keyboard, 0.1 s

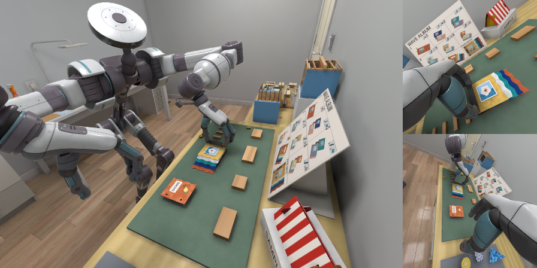R -227 283 282, -1 100 0, 84 1 55, 77, tips 21 9 153, 30 107 155, 6 107 154. L 34 441 647, 0 100 -1, -89 0 45, 69, tips 20 -13 153, 30 -100 155, 6 -105 154. Camera 506, -4 53 85, 100 7 0

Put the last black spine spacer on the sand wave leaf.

L> x15
